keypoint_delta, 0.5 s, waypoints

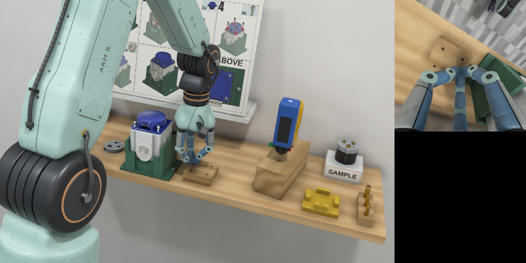R 20 542 914, 0 100 -1, -95 0 32, 1, tips 0 -8 146, 7 4 147, -8 4 147. Base. Camera 591, 3 46 89, 100 -6 0

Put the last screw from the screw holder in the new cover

R517500506494499498506499503t500502499i497498498m504498498 B500500500
